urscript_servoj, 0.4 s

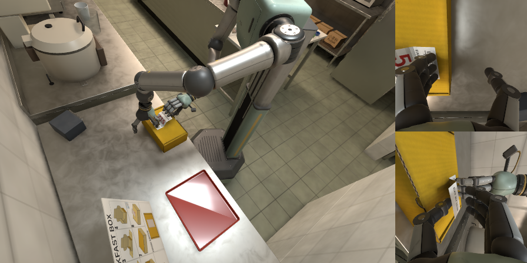R joints 13 13 -81 89 42 -23 21, 468 137 927, 81 47 -34, 30 17 94, 24, tips 0 -26 145, 23 17 146, 0 16 147, -23 16 146. L joints 79 25 -113 70 -60 -4 -13, 592 204 899, 6 4 -100, 87 49 7, 97, tips 0 58 145, 23 -56 147, 0 -57 147, -23 -56 147. Torso joints 910. Base. Camera 527 842 1780, -20 -55 -81, -98 13 15
servoj([0.2291, 0.2283, -1.4198, 1.5566, 0.7318, -0.3981, 0.3607]) # right
rq_move(206) # right
set_thumb([0.000, -0.026, 0.145]) # right
set_index([0.023, 0.017, 0.146]) # right
set_middle([0.000, 0.016, 0.147]) # right
set_ring([-0.023, 0.016, 0.146]) # right
servoj([1.3726, 0.4303, -1.9748, 1.2165, -1.0398, -0.0771, -0.2344]) # left
rq_move(60) # left
set_thumb([0.000, 0.058, 0.145]) # left
set_index([0.023, -0.056, 0.147]) # left
set_middle([0.000, -0.057, 0.147]) # left
set_ring([-0.023, -0.056, 0.147]) # left
set_torso([0.910])
set_base([0.000, 0.000, 0.0000])

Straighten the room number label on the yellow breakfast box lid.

servoj([0.2301, 0.2279, -1.4185, 1.5566, 0.7298, -0.3999, 0.3618]) # right
rq_move(211) # right
set_thumb([0.000, -0.023, 0.145]) # right
set_ring([-0.023, 0.016, 0.147]) # right
servoj([1.3600, 0.4258, -1.9840, 1.2256, -1.0209, -0.1213, -0.2147]) # left
rq_move(90) # left
set_thumb([0.000, 0.057, 0.145]) # left
set_index([0.023, -0.058, 0.147]) # left
set_middle([0.000, -0.052, 0.148]) # left
set_base([0.000, 0.000, -0.0001])
